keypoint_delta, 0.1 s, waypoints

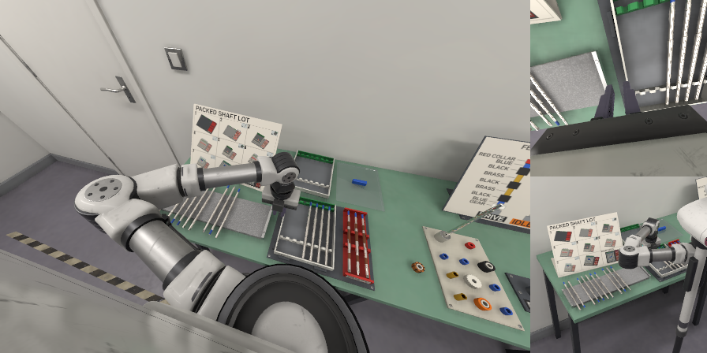R 49 551 318, 0 100 0, 96 0 -28, 17. Base. Head 16 49. Camera 1442, 0 75 66, 100 0 0

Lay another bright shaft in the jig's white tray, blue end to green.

R448496514498500498498500498 B500500500 E497500
